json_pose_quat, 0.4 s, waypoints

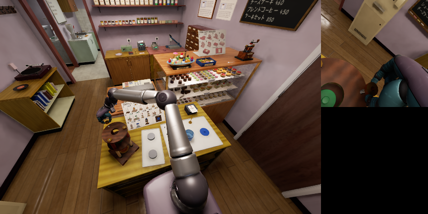R 592 353 368, 0 0 -100, -5 100 0, 12, tips 15 28 124, 16 65 125, 7 44 63, -10 42 56, -22 41 51. Base. Camera 22 131 979, 68 -22 -70, -30 -95 0
{"arm": {"position": [0.592, 0.353, 0.368], "rotation": [0.001, -0.026, 1.000, -0.002], "gripper": 0.012, "thumb": [0.015, 0.028, 0.124], "index": [0.016, 0.065, 0.125], "middle": [0.007, 0.044, 0.063], "ring": [-0.010, 0.042, 0.056], "little": [-0.022, 0.041, 0.051]}, "base": [0.000, 0.000, 0.000]}

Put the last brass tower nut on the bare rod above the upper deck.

{"arm": {"position": [0.595, 0.361, 0.348], "rotation": [-0.003, -0.039, 0.999, 0.000], "gripper": 0.000, "thumb": [0.017, 0.042, 0.120], "index": [0.017, 0.052, 0.122], "middle": [0.007, 0.044, 0.064], "little": [-0.021, 0.041, 0.052]}}
